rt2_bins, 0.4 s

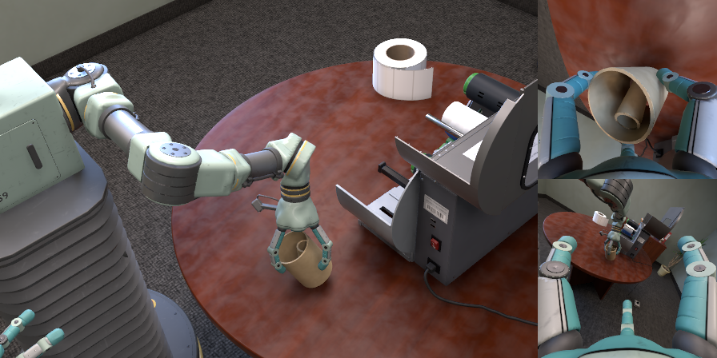R 537 -110 346, -10 99 -7, 99 10 -1, 142, tips 0 -82 147, 71 41 147, -71 41 147. L 474 395 74, 24 -23 -94, -80 50 -32, 83, tips 0 53 147, 38 -22 146, -44 -24 146. Camera 1217 -121 1185, -61 39 -69, 61 78 -10

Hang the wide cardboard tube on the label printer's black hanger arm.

0 128 128 128 128 128 128 0 128 128 128 128 128 128 128 128 128 118 125 127 153 114 75 133 128 128 128 129 129 128 128 128 128
